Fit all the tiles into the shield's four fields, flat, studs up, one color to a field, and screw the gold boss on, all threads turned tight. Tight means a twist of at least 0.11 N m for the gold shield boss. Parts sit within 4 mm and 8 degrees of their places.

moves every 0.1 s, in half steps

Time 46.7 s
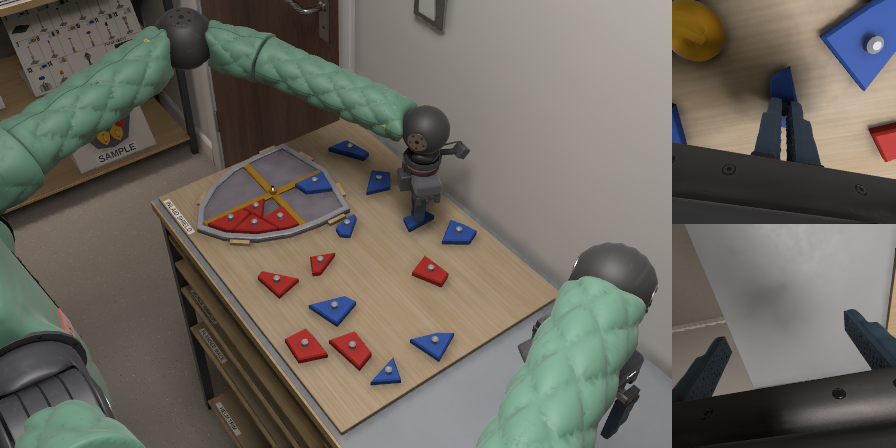C544 R568703382500600500441500581110e492645280 L534761525500600500519500402007e418686572

L497472499
L496450500499502498500
L487446505499512498500
L472458507500524500500e489484505
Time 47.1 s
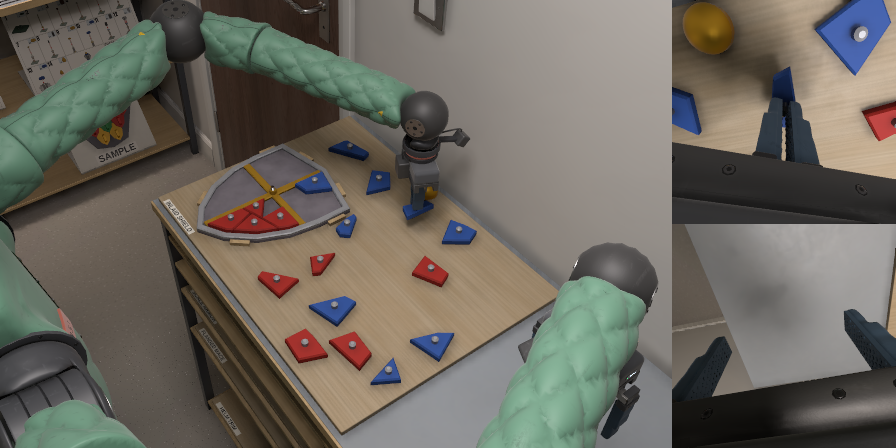C544 R568703382500600500441500581110e492645280 L533752525500600500513500401006e416682573

L451472514500546500500
L432484521500566500500
L423492526498574501500
L422496524499576503500
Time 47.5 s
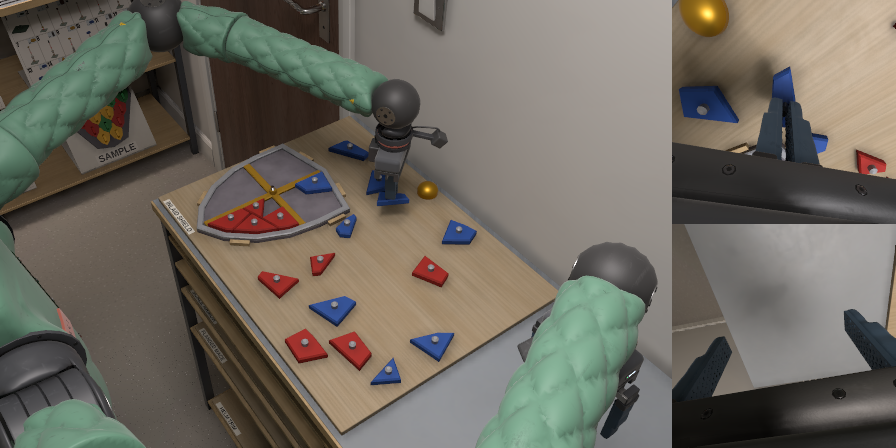C544 R568703382500600500441500581110e492645280 L519750530500600500465500406006e405681580

L422496524501576502500
L424496523500576500500e444508531
L426498522500574500500e443508529
L424498523500576500500e440510528
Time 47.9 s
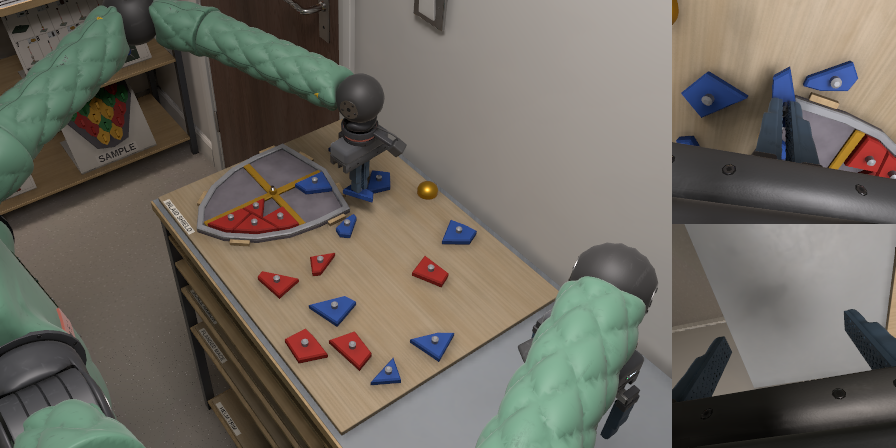C544 R568703382500600500441500581110e492646280 L503750535501600501420501440006e391682588

L422500524498576501500
L427502524498572501500
L442506518501556502500
L464510509501534502500
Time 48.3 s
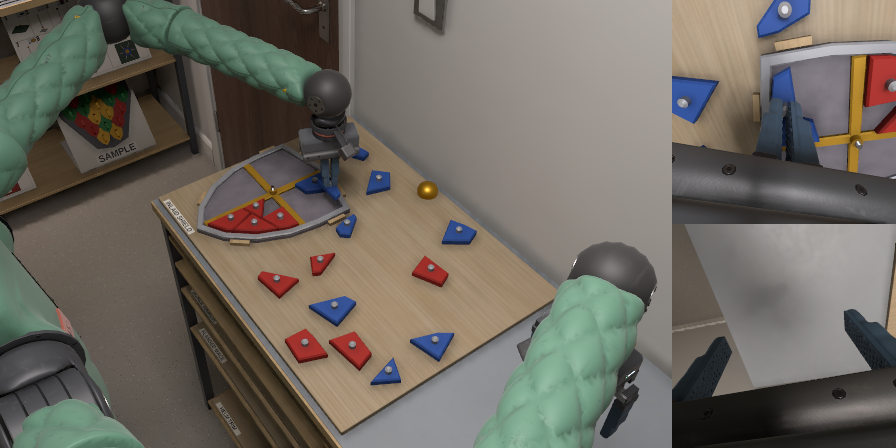C544 R568703382500600500441500581110e492646280 L490751539500600500402500482006e377684594

L482518505501516502500
L494522501
L497516499
hold
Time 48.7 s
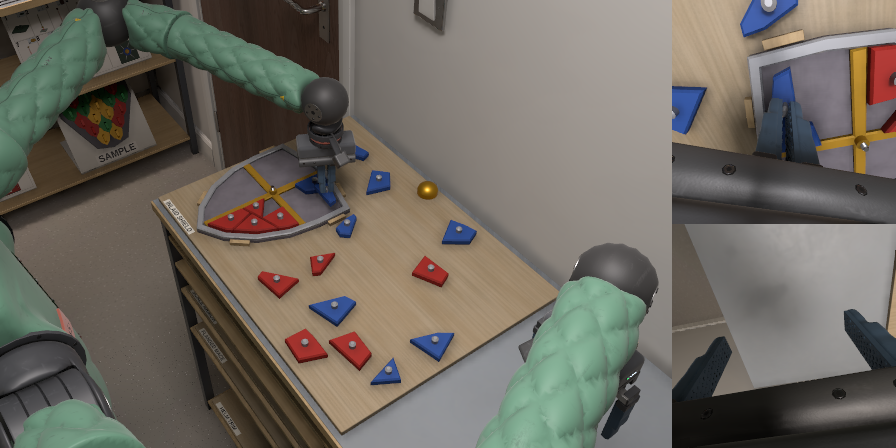C544 R568703382500600500441500581110e492646280 L489755539499600500401500486006e376687595

L496496502499500498500
hold
L498498501
L500502500
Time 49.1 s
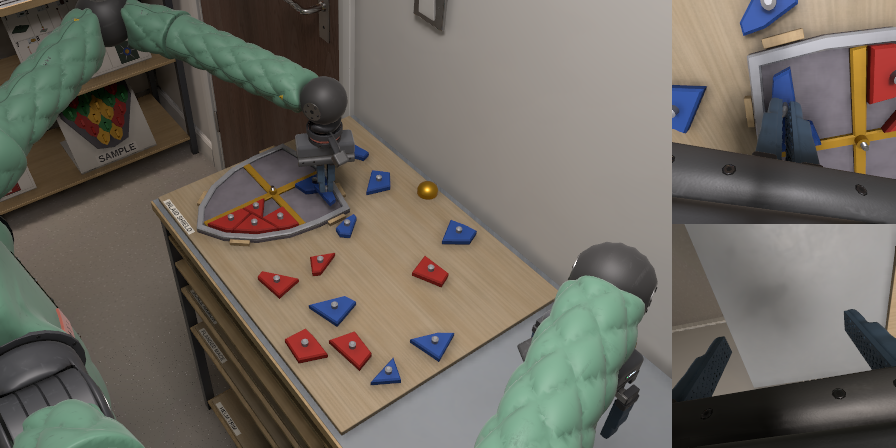C544 R568703382500600500441500581110e492646280 L488755539500600500401500486006e375687595

L500504500
L498508501
L498512501
L498514501e514508497
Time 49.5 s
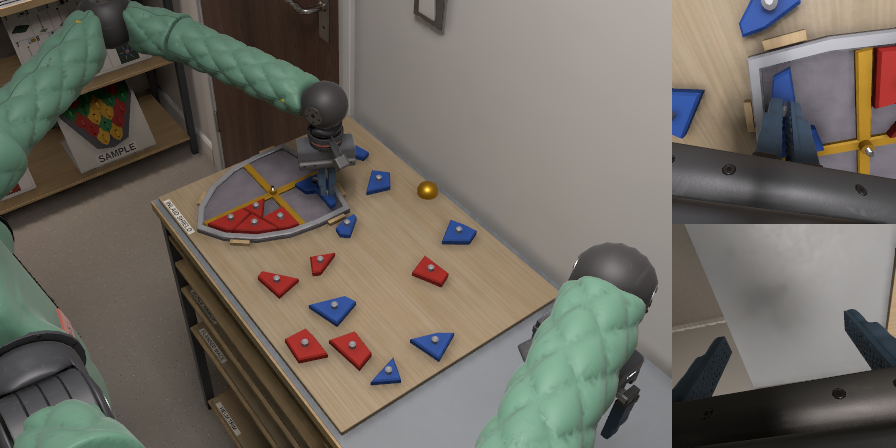C544 R568703382500600500441500581110e492646280 L489758539500600500401500486006e375688595

L497512499500502500514e510502497
Le510504497
L496502500500500500500
hold
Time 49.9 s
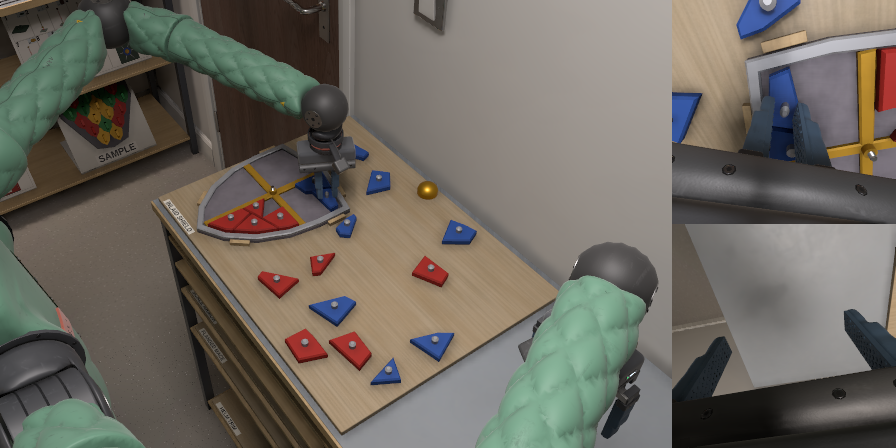C544 R568703382500600500441500581110e492645280 L489759539500600500401500487020e376688595

hold
L498496501
hold
hold
hold
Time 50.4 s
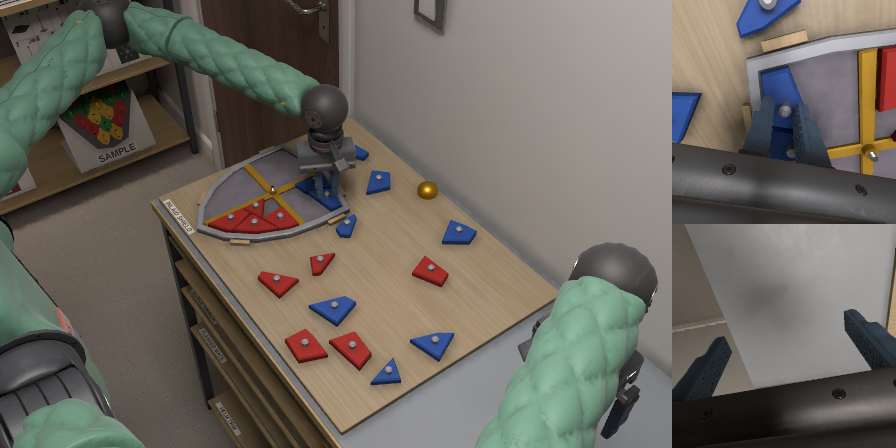C544 R568703382500600500441500581110e492645280 L489759539500600500401500487020e376688595

L497480499
L499464498
L513466495500498500500
L534476487500496500505
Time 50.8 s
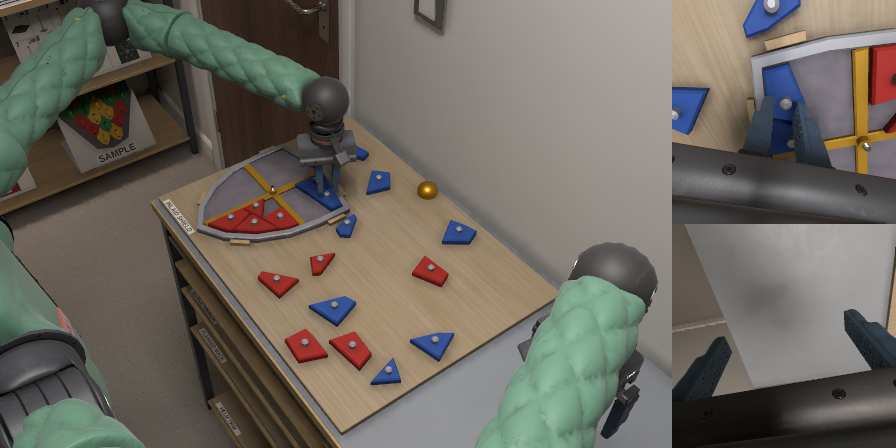C544 R568703382500600500441500581110e492645280 L490754539500600500401500486020e377686594

L564488476500494500500
L590492465500492500500
L602496461500490500500e608498452
L605496460501490497500
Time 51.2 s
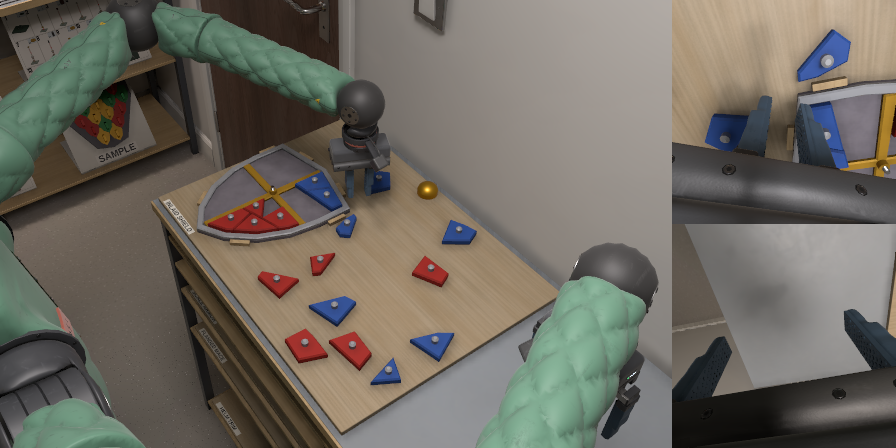C544 R568704382500600500441500581110e492645280 L508753532499600500402499481025e394685587

L603494461501490497500
L602496461500490500500
L604496462500490500500
L602498461501492497500
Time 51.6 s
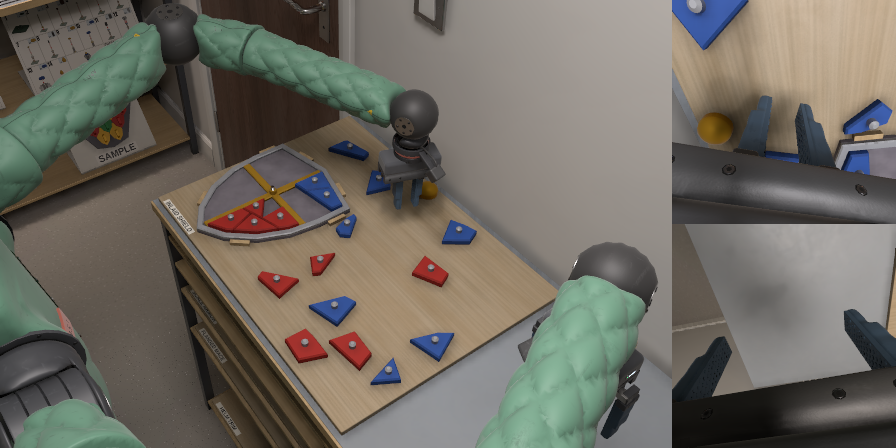C544 R568703382500600500441500581110e492645280 L531753524499600500404499473025e415686574

L602502461501492497500
L598506463501490497500
L577512470501492497500
L545514483501496497500
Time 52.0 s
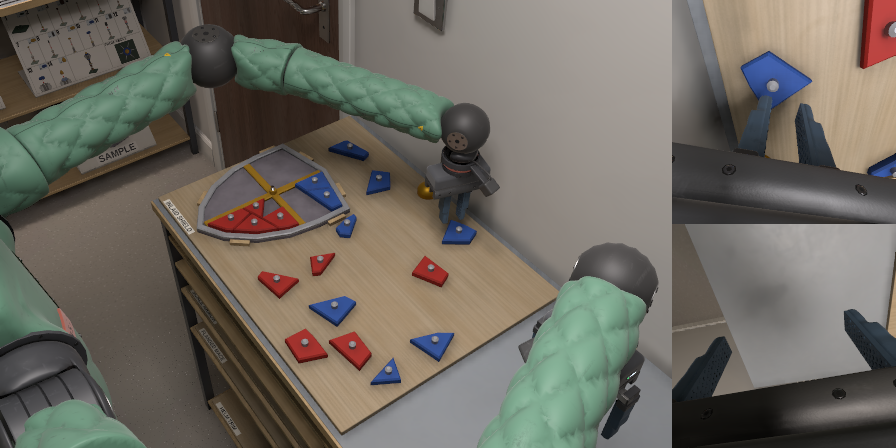C544 R568704382500600500441500581110e492645280 L552755516499600500406499467025e432689560

L518510495
hold
hold
hold
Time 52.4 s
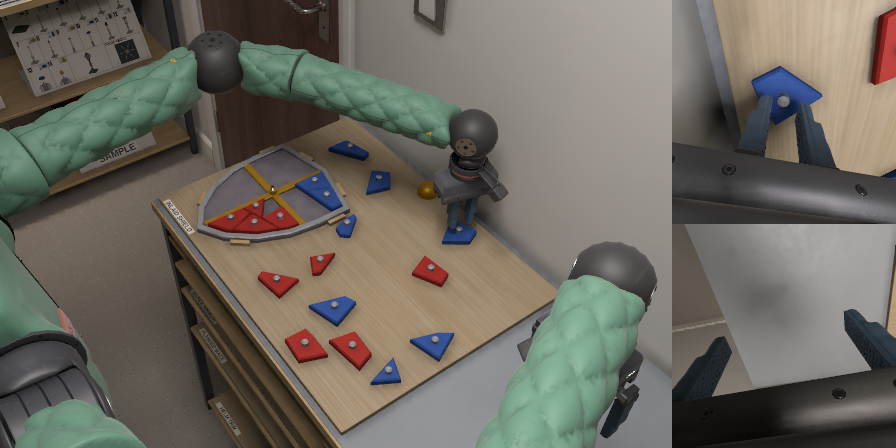C544 R568703382500600500441500581110e492645280 L554756515500600500406500467025e434690558

L498510501
L498522501
L498522501
L498512501500500500475
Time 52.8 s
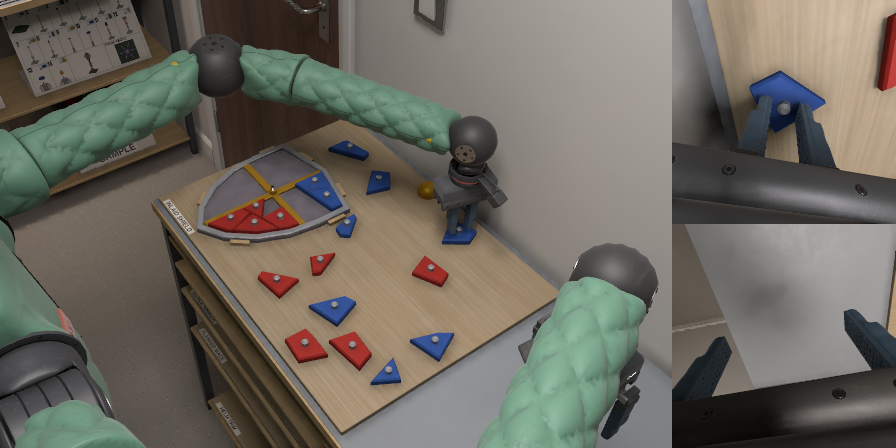C544 R568703382500600500441500581110e492645280 L554760515500600500406500467025e435692557

hold
L496500500
hold
hold
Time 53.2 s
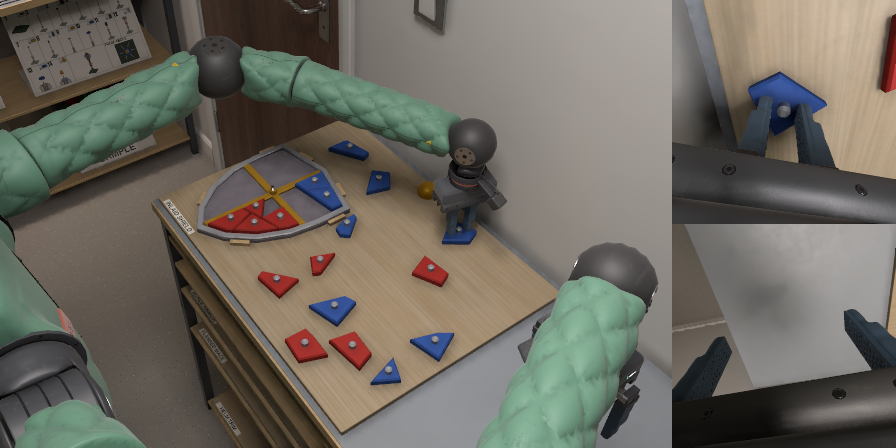C544 R568703382500600500441500581110e492645280 L554761515500600500406500467014e435692558

hold
hold
hold
L497492499
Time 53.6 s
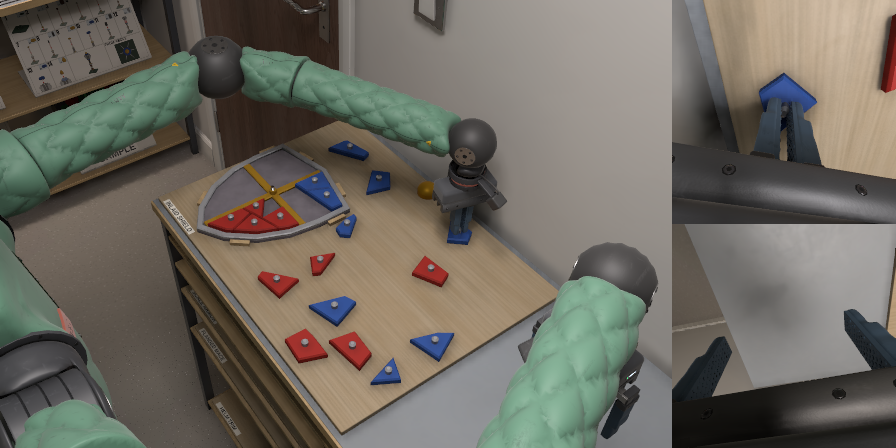C544 R568703382500600500441500581110e492645280 L554761515500600500406500467007e435692558

L497470499e511488486
L496448500
L482446505500510500500
L463460508500526500500
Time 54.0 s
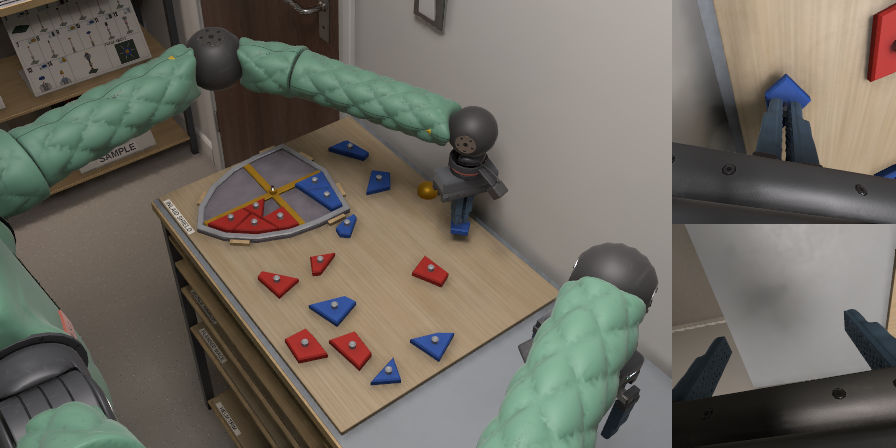C544 R568703382500600500441500581110e492646280 L553754515500600500405500469005e433687558

L434472516500550500500
L411484519500568500500
L399492522498576501500
L396496522498578501500
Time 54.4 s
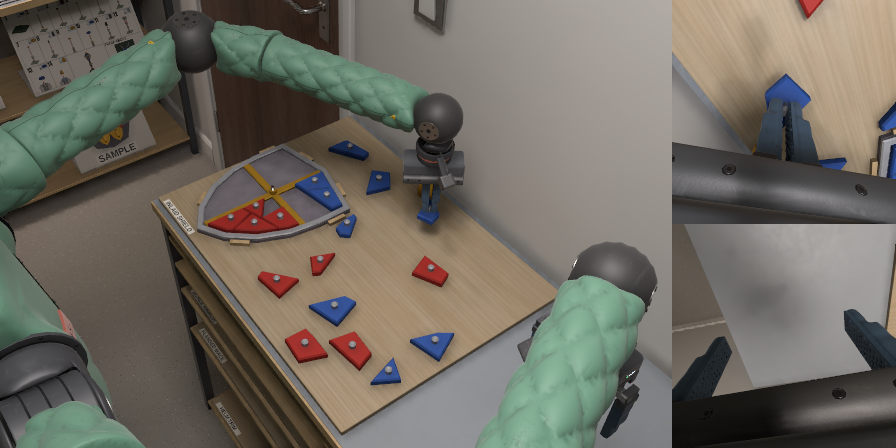C544 R568703382500600500441500581110e492646280 L536750519501600500401501514005e420685571

L395498522499580503500
L396498522499580503500e432508548
L398500521499578503500e432504544
L396500522500580500500
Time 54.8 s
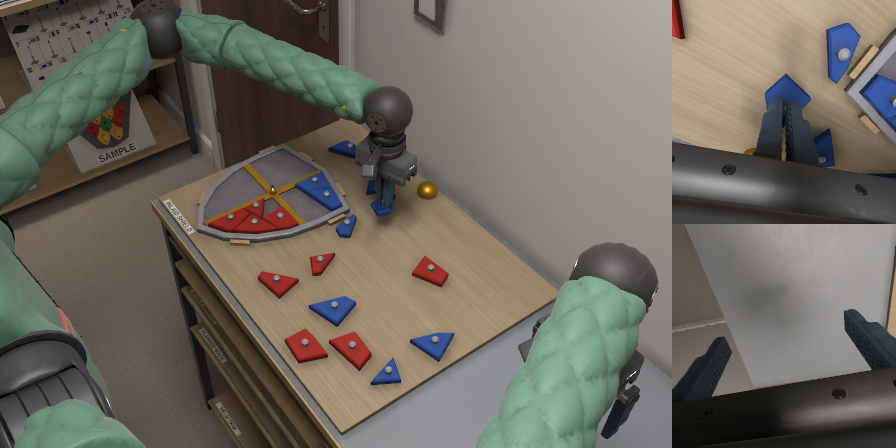C544 R568703382500600500441500581110e492645280 L515750524500600500426500567005e402686583

L396500522500580500500
L396498522499578503500
L395500522499580503500
L399504522501576502500e422512531
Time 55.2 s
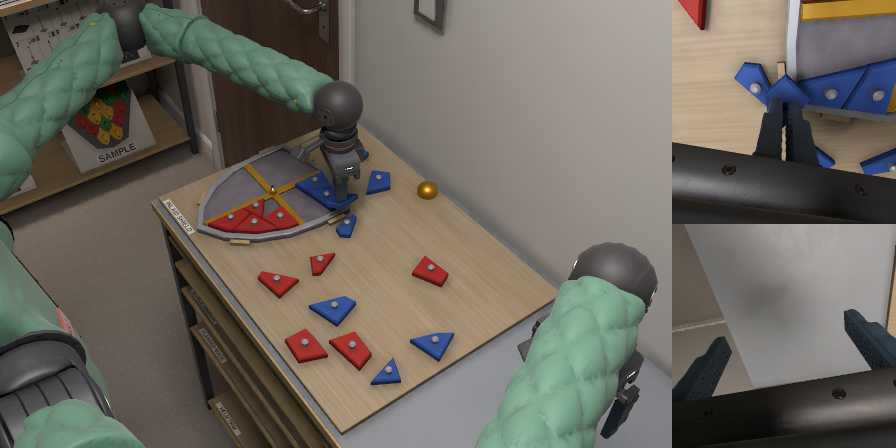C544 R568703382500600500441500581110e492646280 L493750529501600500476500597006e383688592

L423508517501558502500e443508520
L451512509499538503500
L475520504498518501500
L492522502500506500500
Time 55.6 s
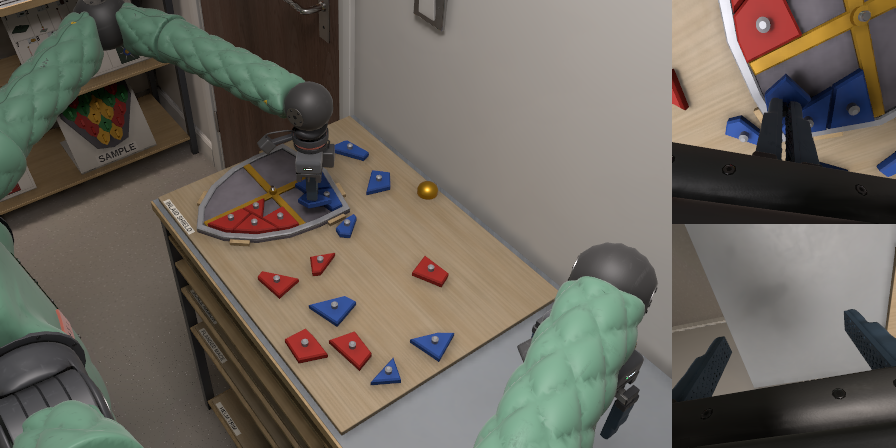C544 R568703382500600500441500581110e492646280 L481753531500600500507500600006e373690596

L496516502
hold
hold
L497496499
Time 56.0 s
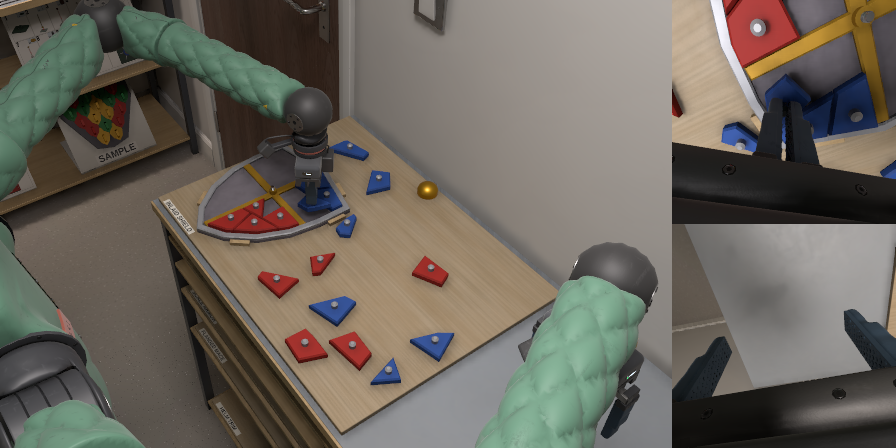C544 R568703382500600500441500581110e492646280 L481755531500600500507500600006e373691596

hold
hold
L498500501
L498504501
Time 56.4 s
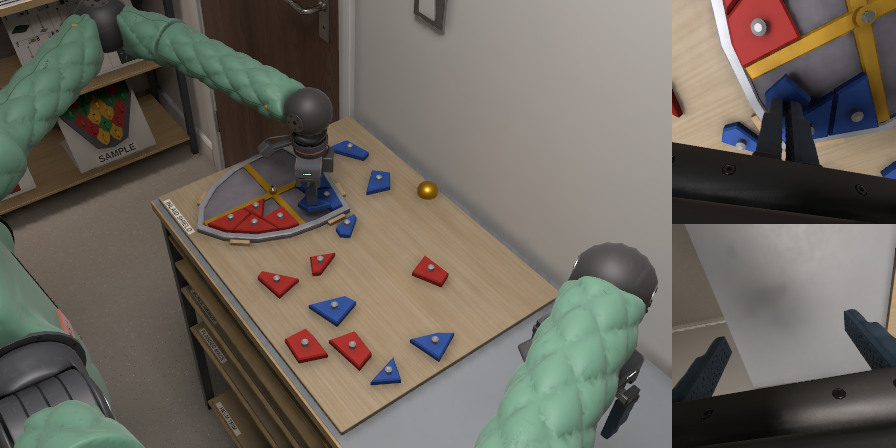C544 R568703382500600500441500581110e492646280 L481756531500600500507500600006e373691596

L498510501
L498514501
L498514501
L498512501500502500514
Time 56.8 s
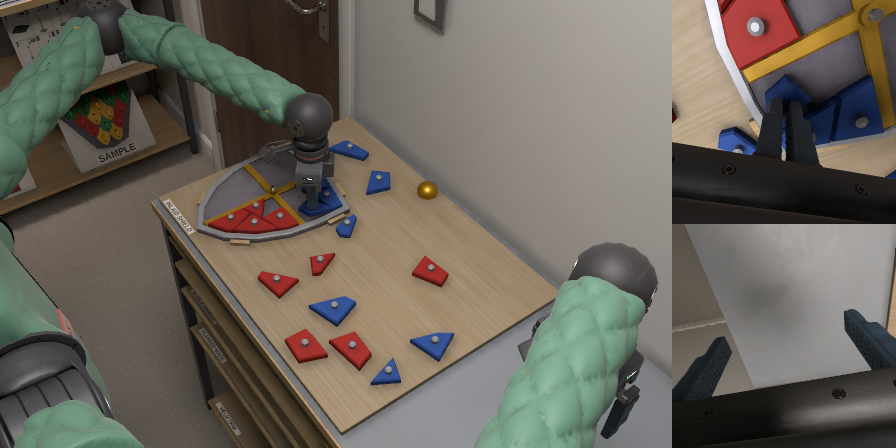C544 R568703382500600500441500581110e492646280 L482759531500600500508500600006e373692596

hold
hold
hold
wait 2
L497480499
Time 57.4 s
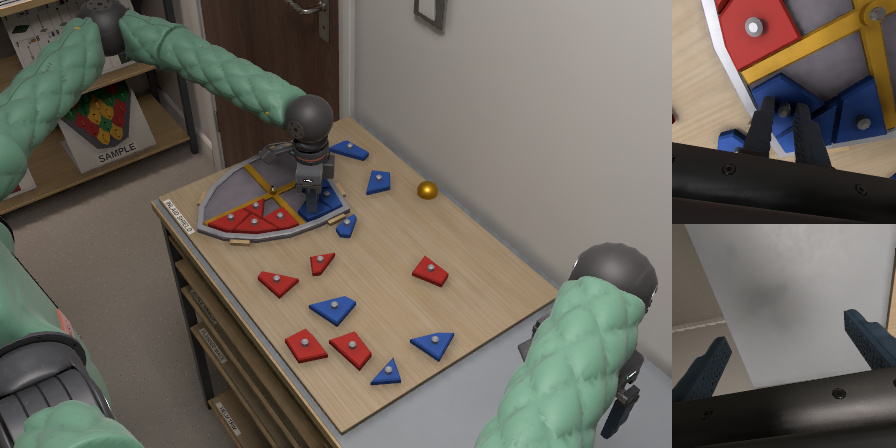C544 R568703382500600500441500581110e492646280 L482759531500600500508500600020e373693596

L498464496
L503466483499502498500
L507478461500506500505
L515488427500510500500e560492481
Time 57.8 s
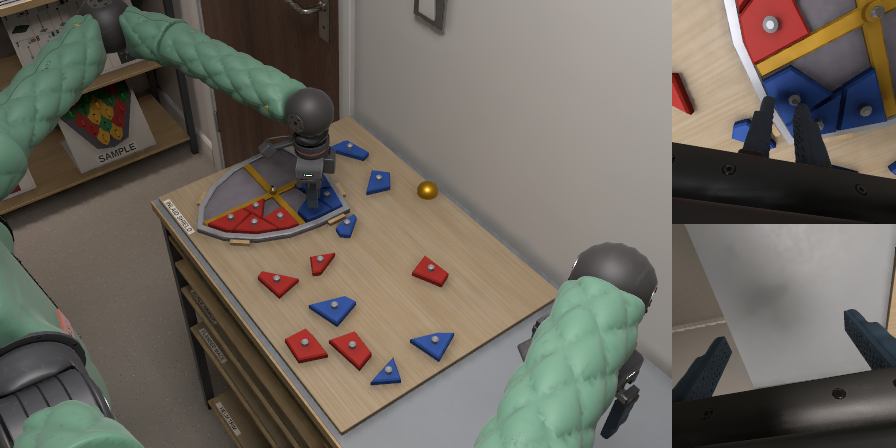C544 R568703382500600500441500581110e492646280 L482754527500600500510500599020e376691595

L520490395500514500500e584492471
L522494385500516500500e592498464
L524498380500518500500e599502456
L524498384500518500500e595500453
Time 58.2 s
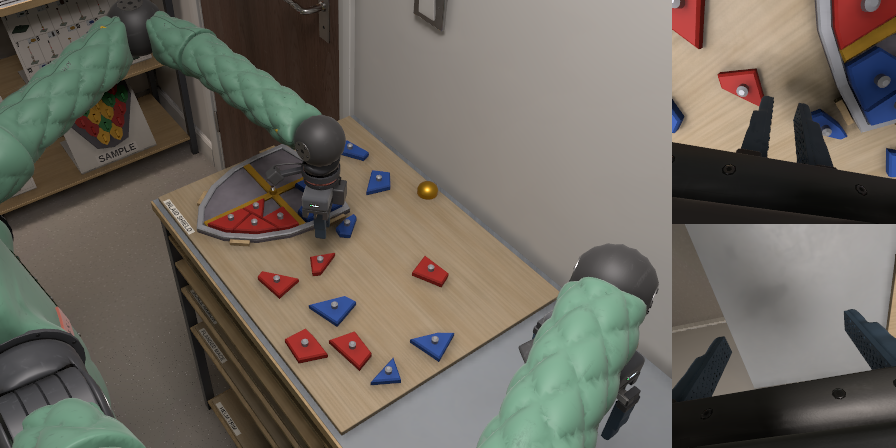C544 R568704382500600500441500581110e492645280 L488753504500600500522500598025e394689588

L524496380499518498500e600498444
L524496380499518498500
L524498380500518500500
L525496382500518500500
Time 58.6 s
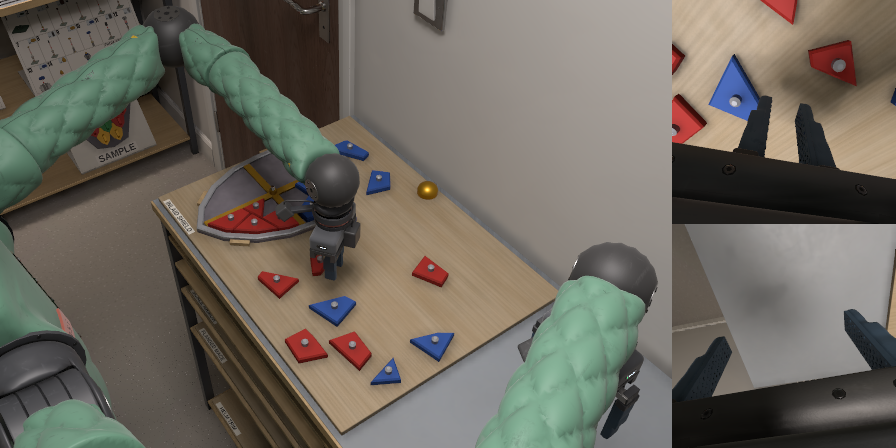C544 R568703382500600500441500581110e492645280 L493753478500600501535500594025e414688575

L524498384499518498500
L523500383499518498500e587504424
L522506385498516501500
L516512413500512500500
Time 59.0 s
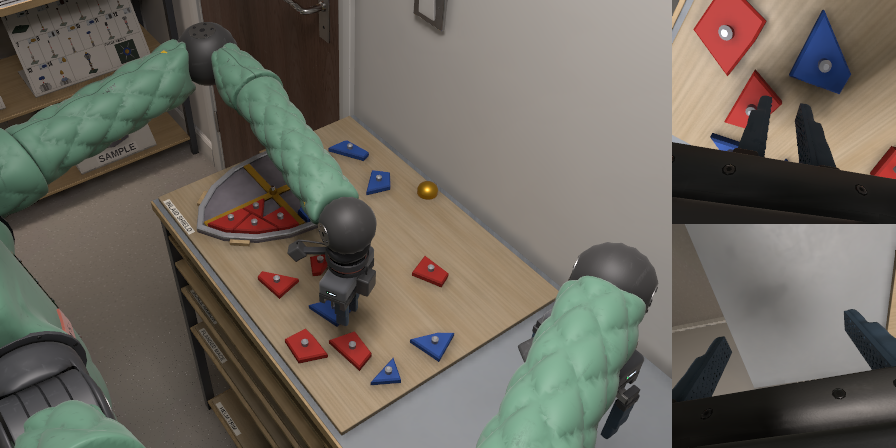C544 R568703382500600500441500581110e492645280 L499754452499600500547500588025e433688559

L509516448499508498500
L502510477
hold
hold
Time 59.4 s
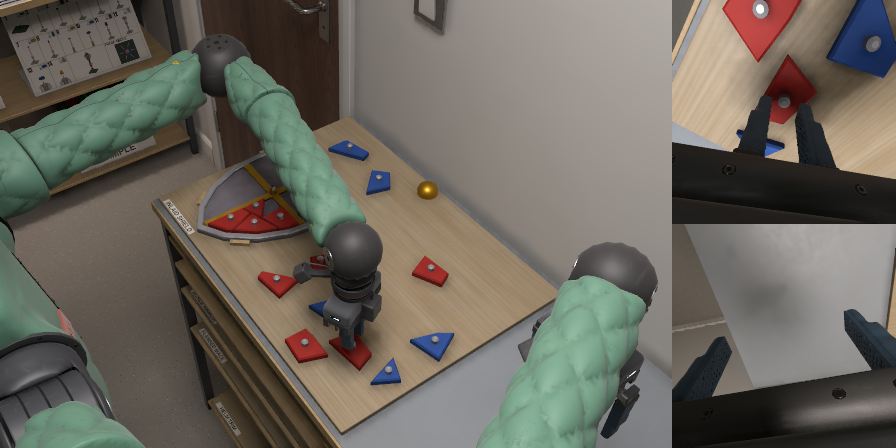C544 R568703382500600500441500581110e492645280 L500756445500600500550500587025e437689554

hold
L500510500
L500522500
L498522501
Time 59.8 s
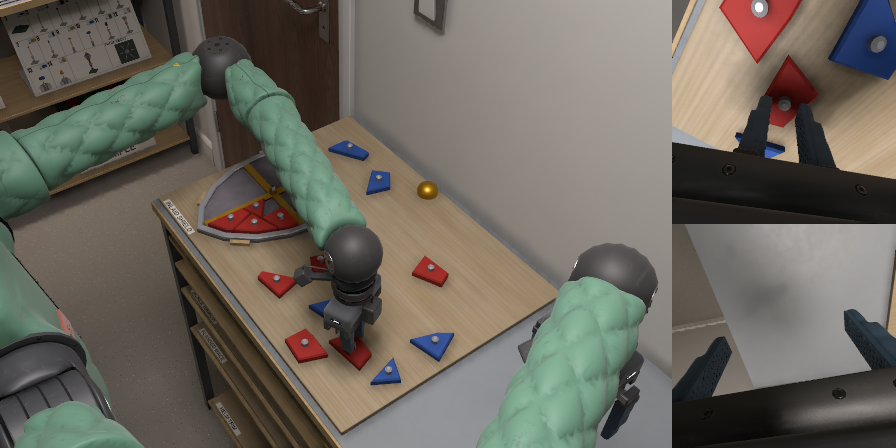C544 R568703382500600500441500581110e492645280 L501759445500600500550500587025e438691554

L498512501
L497506499
hold
hold
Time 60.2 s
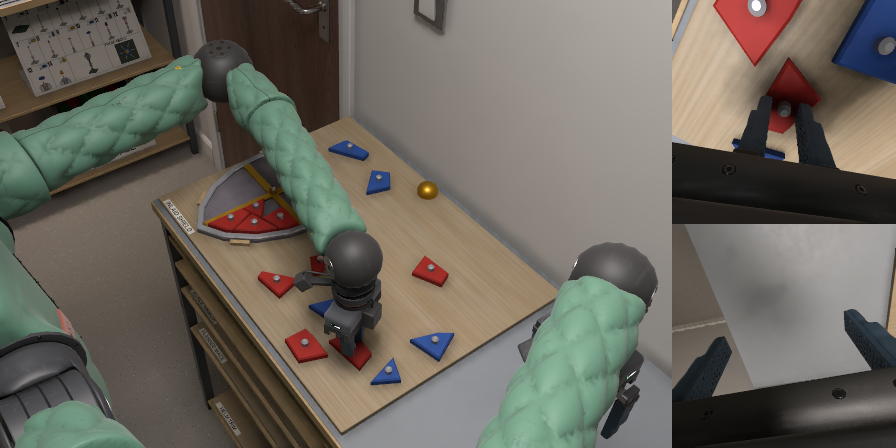C544 R568703382500600500441500581110e492645280 L501761445500600500550500587025e438692554

L496496502500500500475
L496498502
hold
hold
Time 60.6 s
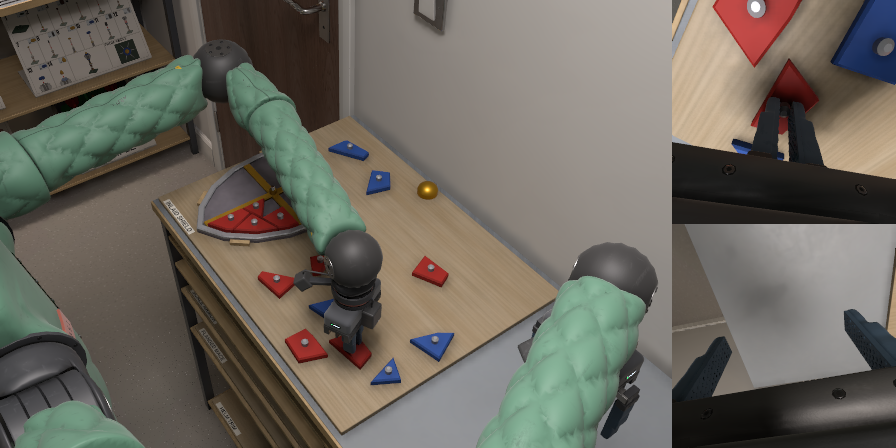C544 R568703382500600500441500581110e492645280 L501761445500600500550500587010e438692554

hold
hold
L497492499
L498470501
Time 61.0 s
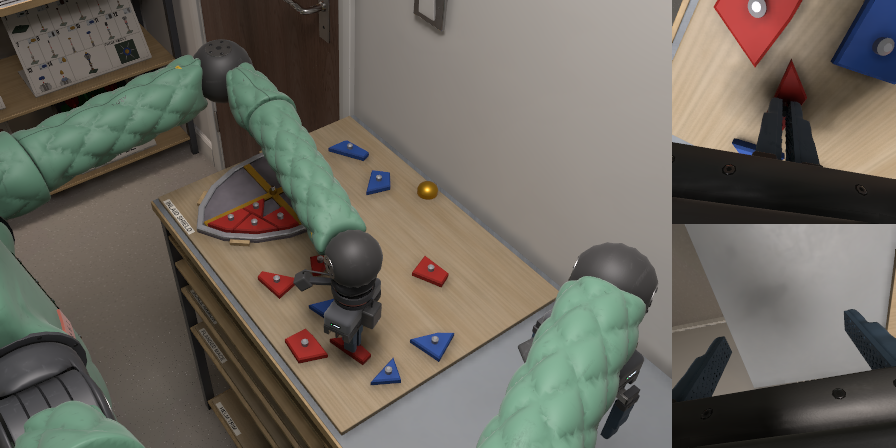C544 R568703382500600500441500581110e492645280 L501760445500600500550500587005e438692554

L497450504
L493448517500494500500
L487460536500488500500
L482472570500476500500
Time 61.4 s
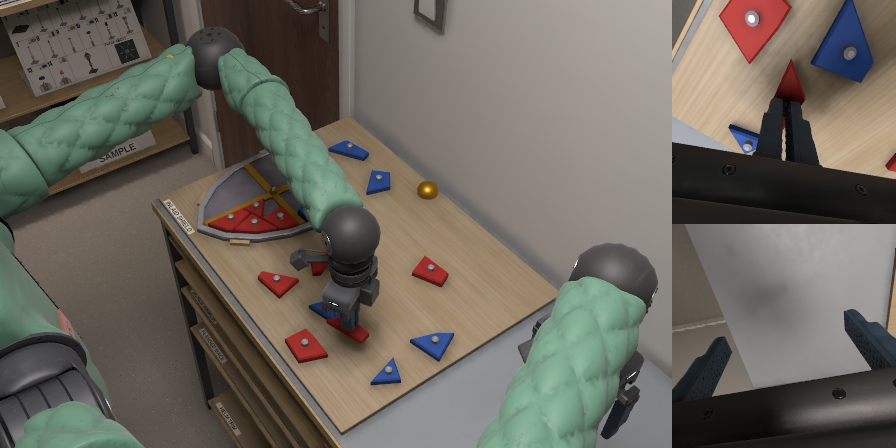C544 R568703382500600500441500581110e492645280 L499751451500600500544500590005e434687557

L476482598500466500500e439494561
L472490611500460500500e426496570
L469496610500460500500e426500562
L471498609500462500500e425504559
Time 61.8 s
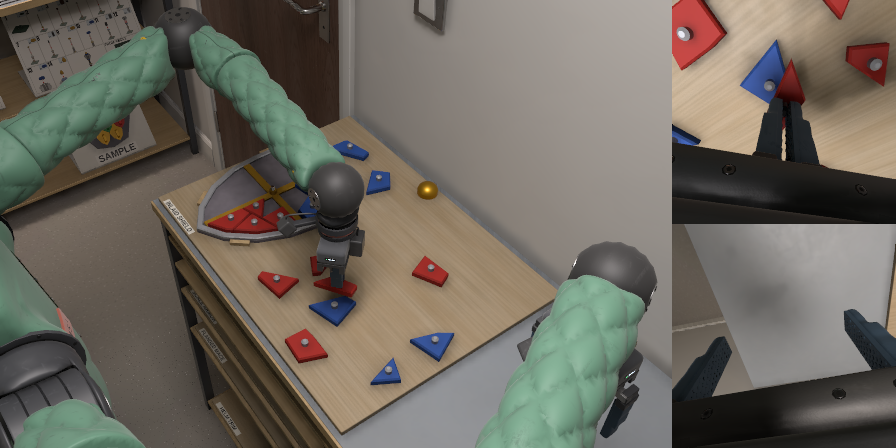C544 R568703382500600500441500581110e492645280 L494750474500600500516500599005e418686572

L471498609500462500500e423506555
L472498611500460500500e421506552
L470498612500460500500
L469496610500460500500
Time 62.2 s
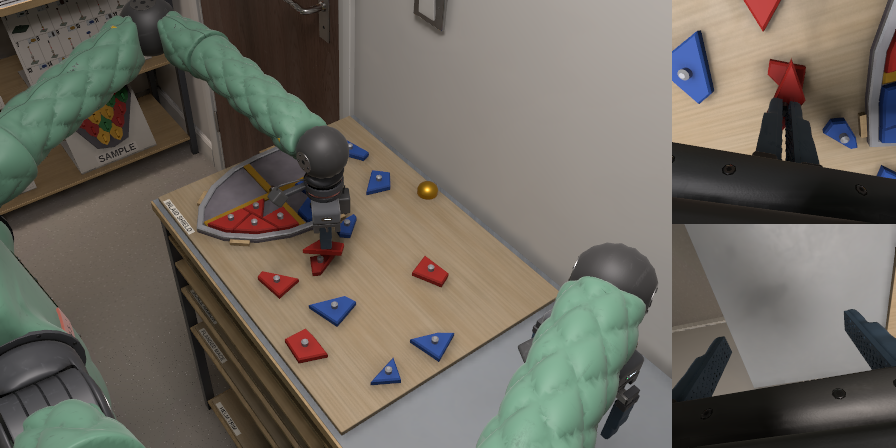C544 R568703382500600500441500581110e492645280 L488750498500600499486501599005e399686585

L470496612501460502500
L472498608501462502500e425506534
L472498608502462499500e425502529
L470498612502460499500e422506528
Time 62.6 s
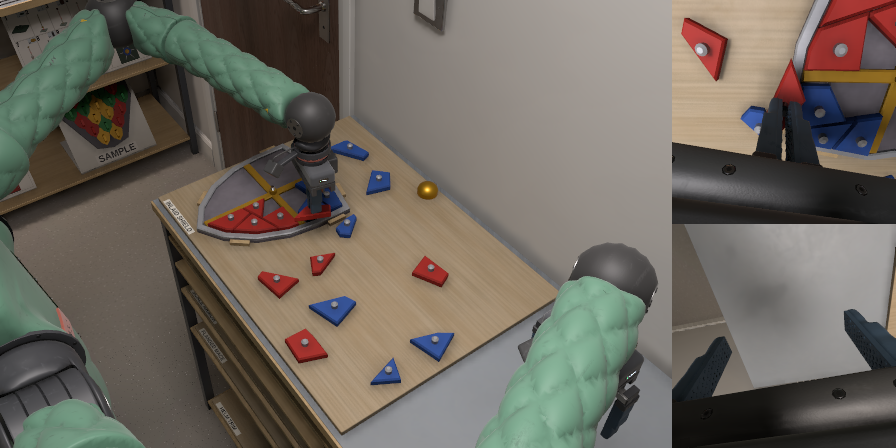C544 R568703382500600500441500581110e492646280 L482750522500600500458500591006e380686593

L471496609500460500500e429506523
L472496611500460500500
L472498611500462500500
L471500609501462502500
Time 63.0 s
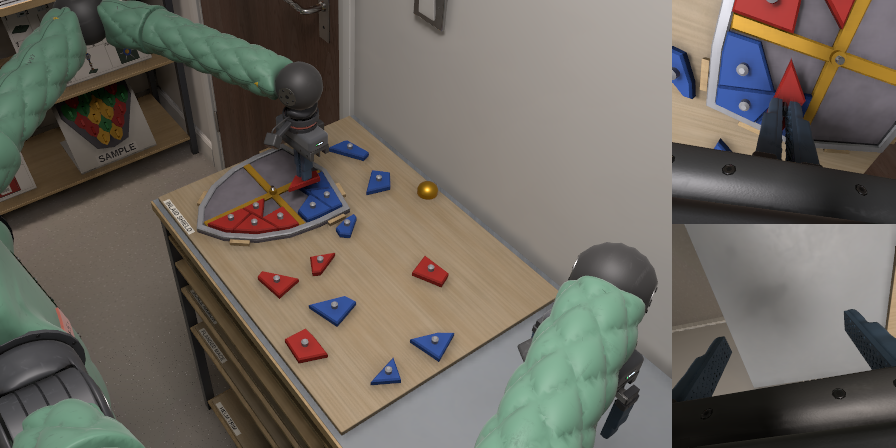C544 R568703382500600500441500581110e492646280 L476750546500600499434501575006e363688598

L472502604503462501500e449508510
L478506581502470499500e461502507
L484510553500482500500e479506504
L492518524500492500500
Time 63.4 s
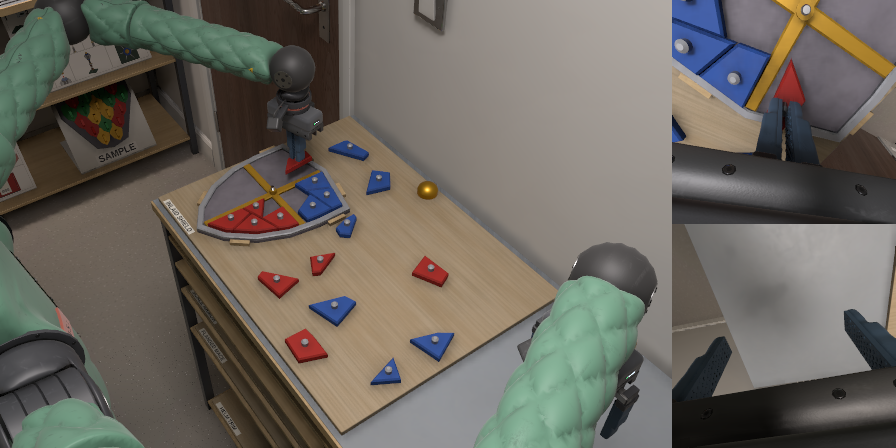C544 R568703382500600500441500581110e492646280 L473752562500600499421500561006e353689600

L497522508
L498516501
hold
hold
hold
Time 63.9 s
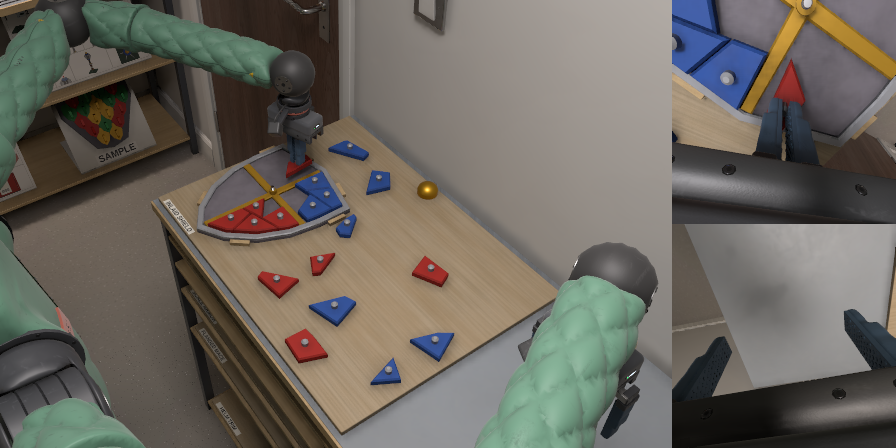C544 R568703382500600500441500581110e492646280 L473755562500600500420500560006e352690600

hold
L497502499500494500500
L496506497500490500500
L496510497
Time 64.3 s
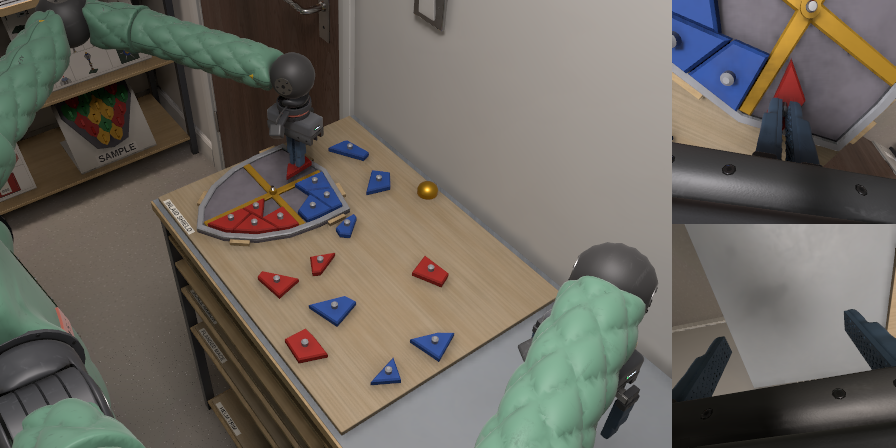C544 R568703382500600500441500581110e492646280 L473756562500600500418500557006e352691600

L497512499
L498512501
L498512501500500500514
hold
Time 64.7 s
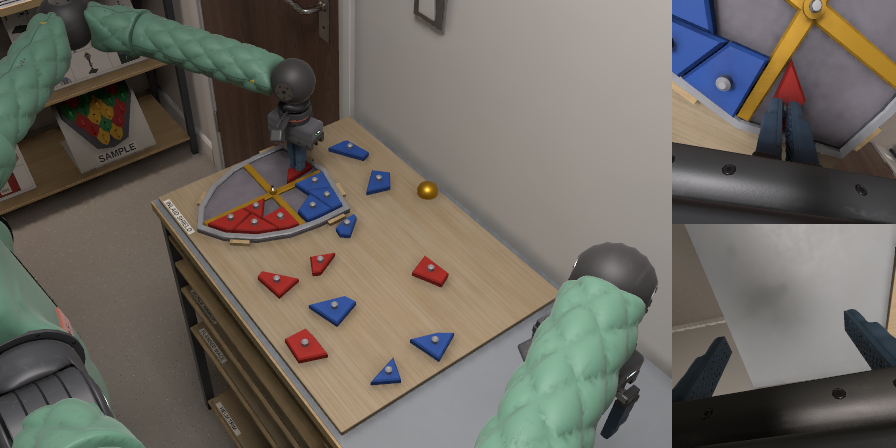C544 R568703382500600500441500581110e492646280 L473759562500600500418500557012e353692600

hold
hold
hold
hold
L496480500
